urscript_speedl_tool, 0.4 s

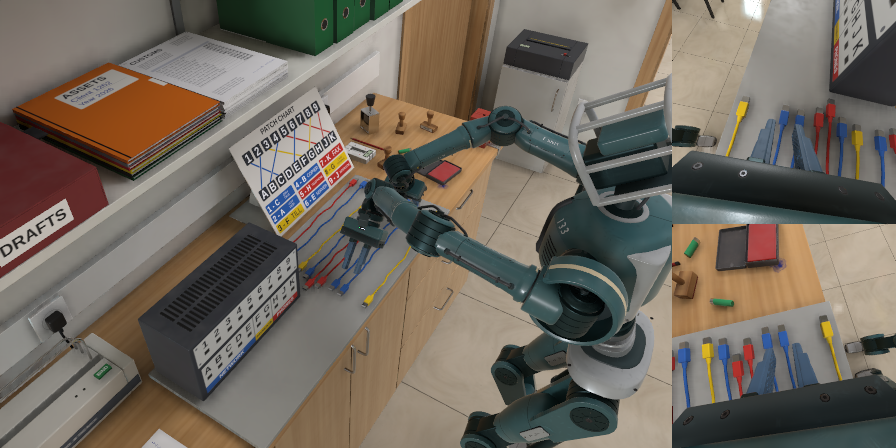R 221 1080 1335, 29 85 43, 84 -1 -55, 25. L 37 1077 1050, -34 77 -55, -84 1 54, 25. Base. Camera 1150, 0 66 75, 100 0 0

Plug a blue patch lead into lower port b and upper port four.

speedl(in_tool([-0.004, -0.001, 0.007, 0.00, 0.00, 0.01]), a=5) # right
rq_move(198) # right
speedl(in_tool([-0.005, 0.000, 0.006, 0.00, 0.00, 0.00]), a=5) # left
rq_move(198) # left
set_base([0.000, 0.000, 0.000])
